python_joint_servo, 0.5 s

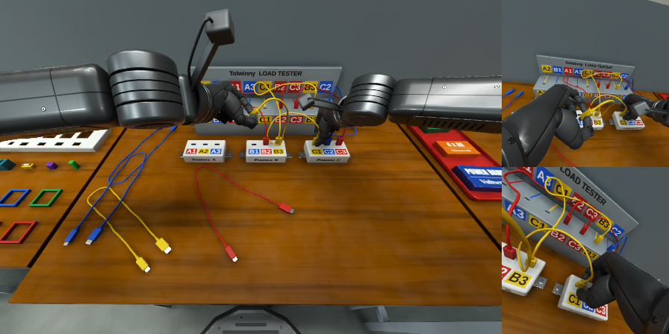R joints 132 42 -123 104 66 -56 80, 616 -195 63, 7 4 -100, 99 -12 6, 11, tips 15 28 124, 15 65 125, 7 43 71, -10 41 65, -21 39 59. L joints 121 38 -90 120 59 -61 124, 533 -7 190, 16 -69 -71, -97 -23 0, 2, tips 19 -34 107, 20 -57 108, 7 -45 63, -10 -43 56, -22 -42 51. Torso joints 136. Base. Head 0 36. Camera 201 0 423, 65 0 -76, 0 -100 0
right.servo_j([2.312, 0.729, -2.144, 1.821, 1.158, -0.979, 1.404])
right.gripper.move(0.011)
right.move_thumb(0.015, 0.028, 0.124)
right.move_index(0.015, 0.065, 0.125)
right.move_middle(0.007, 0.043, 0.071)
right.move_ring(-0.010, 0.041, 0.065)
right.move_little(-0.021, 0.039, 0.059)
left.servo_j([2.111, 0.669, -1.570, 2.098, 1.027, -1.071, 2.157])
left.gripper.move(0.002)
left.move_thumb(0.019, -0.034, 0.107)
left.move_index(0.020, -0.057, 0.108)
left.move_middle(0.007, -0.045, 0.063)
left.move_ring(-0.010, -0.043, 0.056)
left.move_little(-0.022, -0.042, 0.051)
torso.move(0.136)
base.move(0.000, 0.000, 0.000)
head.move(0.000, 0.627)

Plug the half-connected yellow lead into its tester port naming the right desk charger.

right.servo_j([2.446, 0.723, -2.089, 1.771, 1.353, -1.067, 1.264])
right.move_middle(0.007, 0.043, 0.074)
right.move_ring(-0.010, 0.040, 0.066)
left.servo_j([2.109, 0.639, -1.572, 2.101, 0.994, -1.108, 2.211])
left.gripper.move(0.000)
left.move_thumb(0.021, -0.043, 0.103)
left.move_index(0.021, -0.048, 0.102)
left.move_middle(0.007, -0.044, 0.063)
left.move_little(-0.021, -0.041, 0.052)
torso.move(0.135)
head.move(-0.003, 0.627)
